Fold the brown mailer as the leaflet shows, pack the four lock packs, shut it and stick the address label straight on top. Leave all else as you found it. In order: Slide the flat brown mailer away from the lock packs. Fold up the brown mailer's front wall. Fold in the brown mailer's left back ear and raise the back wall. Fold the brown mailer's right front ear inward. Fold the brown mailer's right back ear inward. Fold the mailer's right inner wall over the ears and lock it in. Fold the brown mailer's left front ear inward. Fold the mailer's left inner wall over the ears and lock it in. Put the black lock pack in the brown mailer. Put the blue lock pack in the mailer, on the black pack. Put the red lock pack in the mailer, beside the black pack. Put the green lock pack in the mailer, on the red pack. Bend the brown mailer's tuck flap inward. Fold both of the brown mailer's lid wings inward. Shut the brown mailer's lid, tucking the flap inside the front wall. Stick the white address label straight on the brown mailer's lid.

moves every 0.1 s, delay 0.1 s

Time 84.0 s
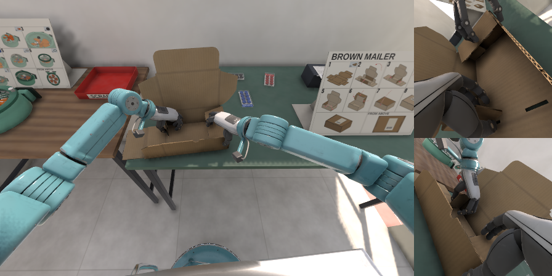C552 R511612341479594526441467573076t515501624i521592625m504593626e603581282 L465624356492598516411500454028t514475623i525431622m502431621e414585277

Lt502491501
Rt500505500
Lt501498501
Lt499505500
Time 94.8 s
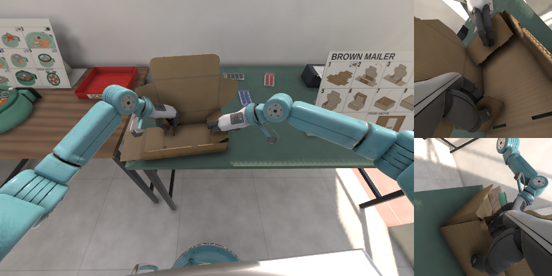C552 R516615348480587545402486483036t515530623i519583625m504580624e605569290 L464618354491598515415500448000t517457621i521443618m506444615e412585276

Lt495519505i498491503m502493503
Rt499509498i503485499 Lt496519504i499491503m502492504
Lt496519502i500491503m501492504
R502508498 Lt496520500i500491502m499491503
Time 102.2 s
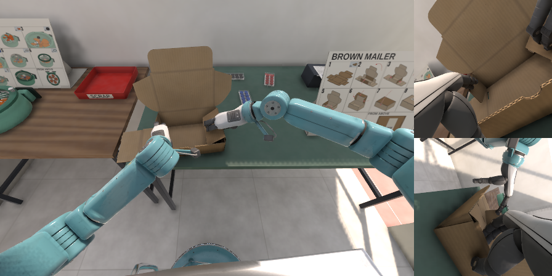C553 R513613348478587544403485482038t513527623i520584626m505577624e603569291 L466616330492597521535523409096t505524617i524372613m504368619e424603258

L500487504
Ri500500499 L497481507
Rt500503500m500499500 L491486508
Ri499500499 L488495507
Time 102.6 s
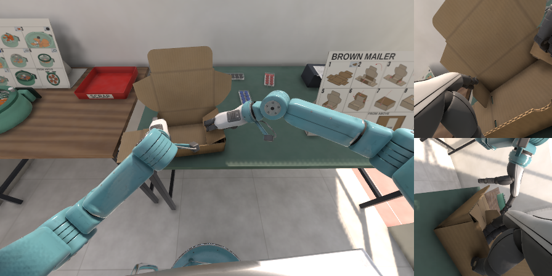C553 R513613348478587544403485482038t513527623i520584625m505577624e603569291 L465610332492597521535523409096t505524617i524373613m504368619e424601261

L492501504
L497504502
Ri500499501 L500506500
Ri500498500 L500506499
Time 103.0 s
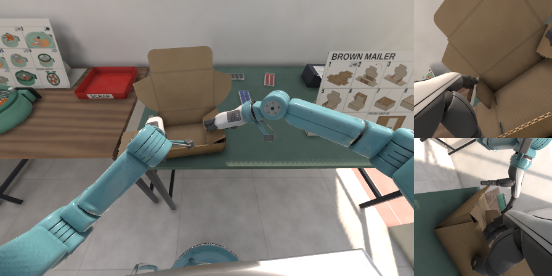C553 R513613348478587544403485482038t513527623i519584625m504577624e603569291 L463611333492597521535523409096t505524617i524373613m504368619e422601261

Ri500497500 L500505497
L501504495
Ri501497500m500499499 L501504494
Rt500502499 L501505494e496500497
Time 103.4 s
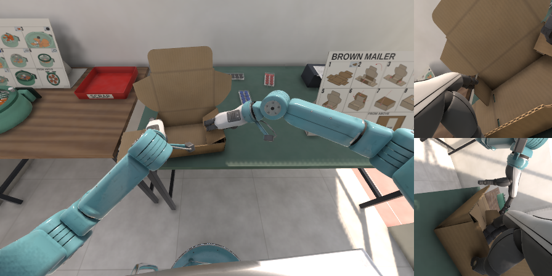C553 R513613348478587544403485482037t513527623i519582625m504577624e603569291 L463613331492597521535523409096t505524617i524373613m504368619e422602259

L501505494
Ri500497500m500500501 L501506494m500502500
Ri500496500m500501500 L501506496m501502500
Rm500501500 L500504499
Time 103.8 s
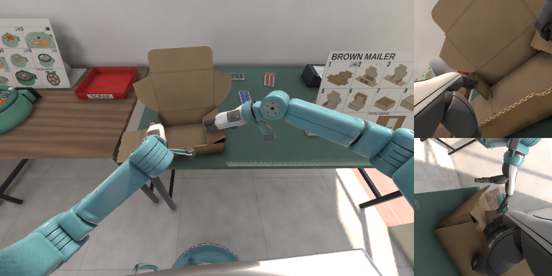C553 R513613348478587544403485482037t513527623i519582625m504577624e603569291 L463615329492597521535523409096t505524617i524373613m504369618e421603257

L500502500
Lm500499500
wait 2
Ri500496501 L495500506497503499500
L490501511494507498500
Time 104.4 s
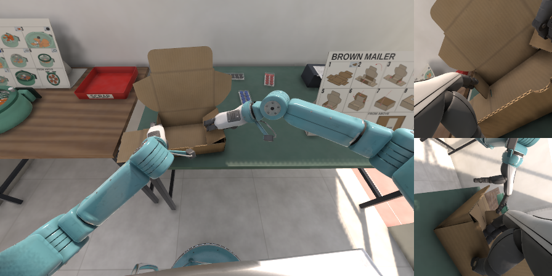C553 R513613348478587544403485483037t513527623i519582625m504577624e603569291 L463616329492598521534522409096t505524617i524373613m504368618e420602257

L490500510493509498500
Ri500496500 L495498507494509498500
Ri500496499 L500496505494509498500
L502497503495509499500
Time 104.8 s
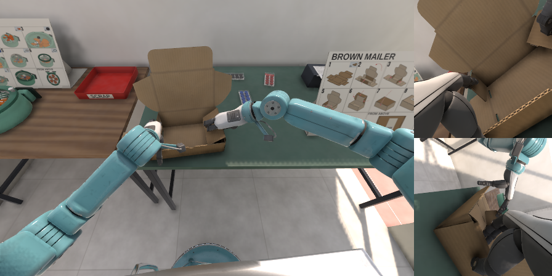C553 R513613348478587544403485482037t513527623i519581626m504577624e603569291 L461616332496599513525514404096t505524617i524373613m504368618e417600259

L504497503496507499500
L506498503497504500500
L508500504m500500501
L507501503m500501501
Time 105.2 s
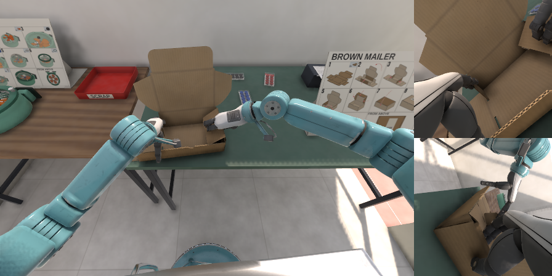C553 R513613348478587544403485483037t513527623i519581625m504577624e603569291 L463615334498600507515507401096t505524617i524373613m504368618e417598262

L504502500t498500500i500499500
Ri501496500 L503503497t496499499i499497497
Rt500504500 L502505495t496500499i498496497m502501500
L502506494t498502498m503501499
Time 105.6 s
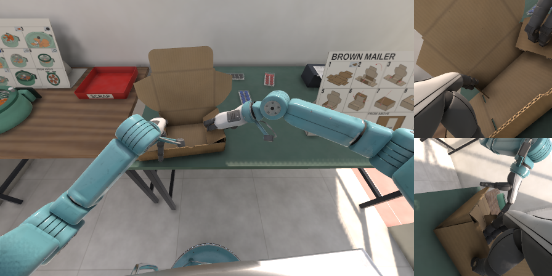C553 R513613348478587544403485483037t513526623i519580625m504577624e603569291 L464615334498600507515507401096t503523617i524373613m503369619e418599262

L501506494t503501500i498496497m504500499
Ri500497499 L501506495m505499499
L500505497t504501501i499501501m505499500
L500505499t503500501m504501502
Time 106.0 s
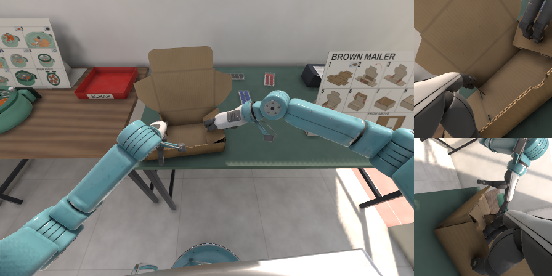C553 R513613348478587544403485483037t513527623i519580625m504577624e603569291 L465617331498600507515508401096t504524616i523367608m504368617e418600260

Rt500504499i500498500 Lt500501500i499502502m504504503
L500503500499501499500m503504503
L500503500
Lm502501501
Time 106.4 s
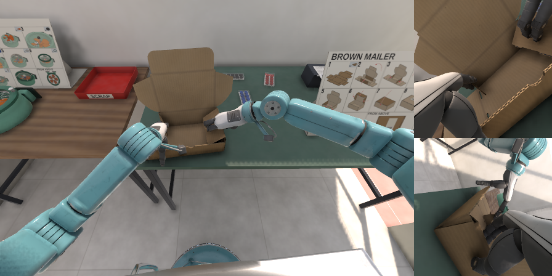C553 R513613348478587544403485483036t512527623i519580625m504577624e603569291 L465618331499600508515508401096t506521618i524368609m505370619e417600259

Rt500503499 Lm502498499
Lm502496498
Ri500498501 Lt500502499m502495496
Rt500503499 Lm501496496
hold
